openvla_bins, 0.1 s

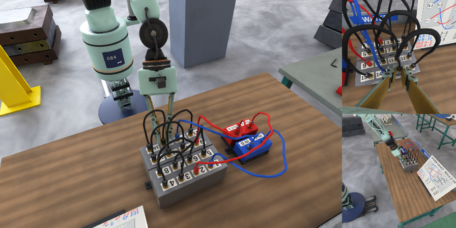R -28 81 712, 7 95 30, -100 8 -2, 16. Base. Camera 721, -3 -68 -73

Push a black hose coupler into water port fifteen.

128 128 128 128 128 128 0 128 128 128
